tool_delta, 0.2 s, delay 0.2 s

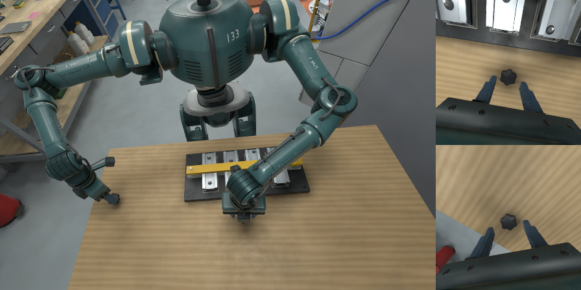R -439 641 255, 0 100 0, 79 0 -62, 61. L 18 642 179, 0 100 0, 100 0 -4, 50. Base. Camera 1601, -8 82 56, 100 9 0

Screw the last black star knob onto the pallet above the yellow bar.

R500500500 L501500532501500500500 B500500500
